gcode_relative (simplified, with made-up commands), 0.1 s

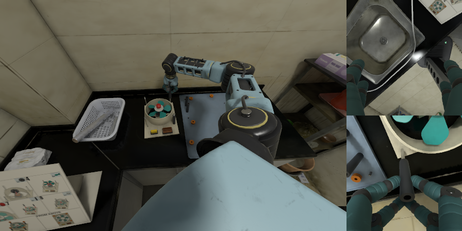R 529 -507 140, 21 -21 -95, 84 54 6, 10, tips 18 -11 130, 19 16 130, -19 5 131, -19 -5 131. L 231 391 368, 0 0 -100, 0 -100 0, 112, tips 19 66 131, 19 -66 131, -19 -66 131, -19 66 131. Base. Head -48 51. Camera 103 -57 637, 42 -46 -78, -74 -67 0

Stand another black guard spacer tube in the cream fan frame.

T1 G91 G1 X0.6 Y0.5 Z-9.3 A0.0 B0.0 C0.0 S0.4
